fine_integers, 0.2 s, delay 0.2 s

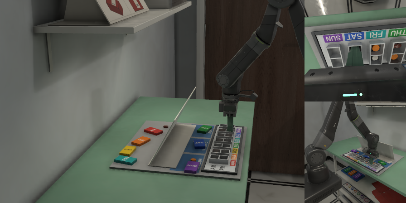R 452 -163 34, 0 0 -100, 1 100 0, 0. Base. Camera 350 1448 645, 24 -93 -29, -97 -24 -3
45249,-16258,3391,-93,-31403,-41,0,0,0,0

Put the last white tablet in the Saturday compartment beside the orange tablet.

45166,-16288,4247,-91,-31411,-27,15,4,-2,2
